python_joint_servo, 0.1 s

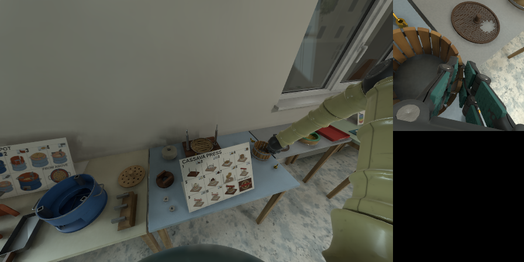R joints 130 40 -7 102 42 31 136, 738 -664 91, 45 -46 -76, -71 -70 0, 14. Torso joints 656. Base. Camera 137 -14 779, 79 -11 -60, -14 -99 0
arm.servo_j([2.265, 0.698, -0.115, 1.788, 0.728, 0.537, 2.382])
arm.gripper.move(0.014)
torso.move(0.656)
base.move(0.000, 0.000, 0.000)

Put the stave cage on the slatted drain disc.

arm.servo_j([2.311, 0.680, -0.143, 1.805, 0.758, 0.519, 2.364])
arm.gripper.move(0.000)
